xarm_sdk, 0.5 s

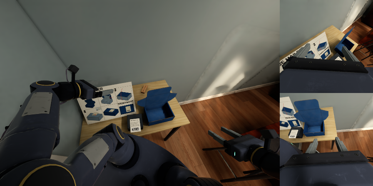R 312 -231 336, 58 50 -64, 65 -76 -1, 60. L 247 357 416, 81 -15 -57, -14 -99 6, 110. Base. Camera 37 33 784, 55 28 -78, 45 -89 0
right.set_servo_cartesian([311.5, -230.7, 336.1, -179.5, -49.9, 40.1])
right.set_gripper_position(467)
left.set_servo_cartesian([247.3, 357.4, 415.6, 174.4, -54.9, -3.4])
left.set_gripper_position(850)
base.move(0.0, 0.0, 0.0)

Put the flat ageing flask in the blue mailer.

right.set_servo_cartesian([311.7, -229.8, 336.3, -179.5, -49.9, 40.1])
left.set_servo_cartesian([295.4, 409.0, 410.2, 166.0, -57.3, -14.4])
left.set_gripper_position(649)
base.move(0.0, 0.1, 0.0)
